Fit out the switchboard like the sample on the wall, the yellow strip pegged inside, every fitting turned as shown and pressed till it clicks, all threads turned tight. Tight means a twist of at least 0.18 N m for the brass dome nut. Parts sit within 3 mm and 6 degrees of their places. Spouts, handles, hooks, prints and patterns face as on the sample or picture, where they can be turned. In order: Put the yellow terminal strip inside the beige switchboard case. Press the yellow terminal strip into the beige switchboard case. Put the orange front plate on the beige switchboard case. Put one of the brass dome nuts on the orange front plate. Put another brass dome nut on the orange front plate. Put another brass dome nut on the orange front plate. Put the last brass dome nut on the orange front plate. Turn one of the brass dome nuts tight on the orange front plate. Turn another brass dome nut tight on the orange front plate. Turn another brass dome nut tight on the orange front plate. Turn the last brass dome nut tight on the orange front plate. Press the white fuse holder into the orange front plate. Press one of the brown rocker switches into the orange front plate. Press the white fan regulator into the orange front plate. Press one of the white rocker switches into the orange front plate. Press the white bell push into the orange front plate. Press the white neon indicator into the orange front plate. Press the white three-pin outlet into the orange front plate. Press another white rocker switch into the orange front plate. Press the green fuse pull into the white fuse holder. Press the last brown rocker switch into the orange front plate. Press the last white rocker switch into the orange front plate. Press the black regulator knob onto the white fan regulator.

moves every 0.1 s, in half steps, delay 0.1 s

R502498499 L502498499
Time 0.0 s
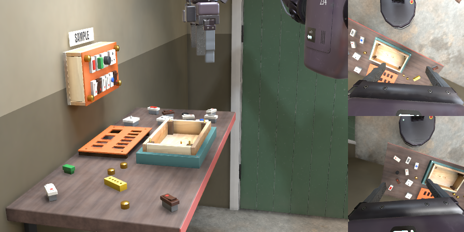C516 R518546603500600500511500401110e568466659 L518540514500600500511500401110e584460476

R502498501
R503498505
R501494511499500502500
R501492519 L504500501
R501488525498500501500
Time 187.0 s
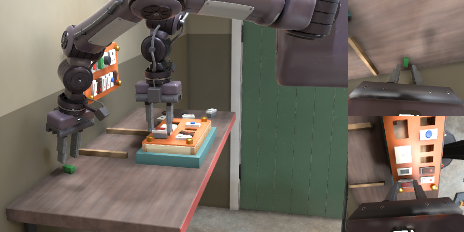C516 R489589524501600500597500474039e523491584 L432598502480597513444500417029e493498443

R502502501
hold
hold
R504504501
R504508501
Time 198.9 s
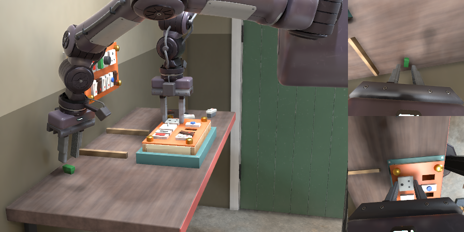C516 R497592556500600501597500474039e533490611 L433597502480597513444500417029e493498444

R504500501
hold
hold
hold
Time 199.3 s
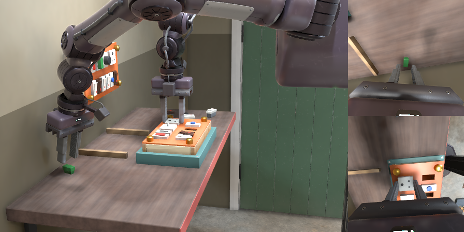C516 R497592556500600501597500474041e533490611 L432598502480597513444500417029e493498443

hold
hold
hold
R502488501e501492498
R503478505e504484499
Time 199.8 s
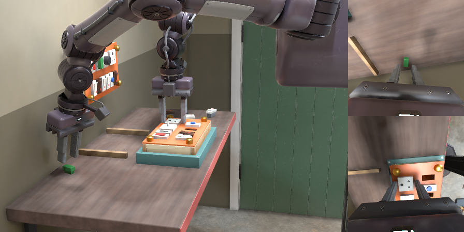C516 R497592556500600501597500474049e533490611 L432597502480597513444500417029e494498443

R506468514500498500500
R510464528500494500505
R516474551500488500500
R522490573500482500500
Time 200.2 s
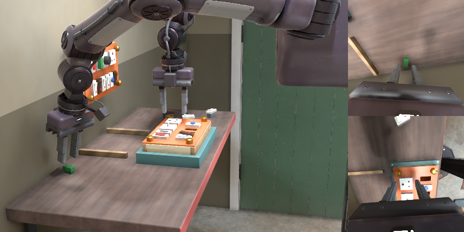C516 R498586560500600501598500478049e536486614 L432598502480597513444500417029e493498443

R527500592498478499500e556494558
R528502600498476499500e562498558
R530514603500474500500e562506556
R528528600500474500500e561524556
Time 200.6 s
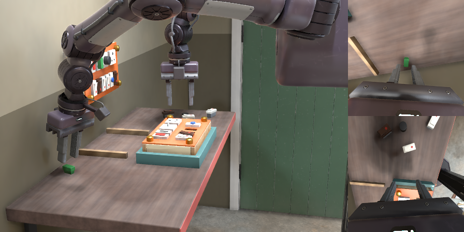C516 R504586581500600500600500495054e549484627 L432598502480597513444500417029e493498443

R525538589500478500500e549542546
R521544575502482501500e539546537
R516534551502488501500e526540525
R510520528500492500500
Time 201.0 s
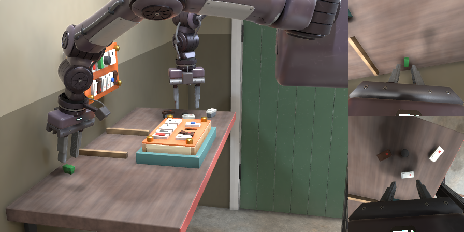C516 R509594599500600500599500510054e562491638 L432598502480597513444500417029e493498443

R505508512
hold
hold
hold
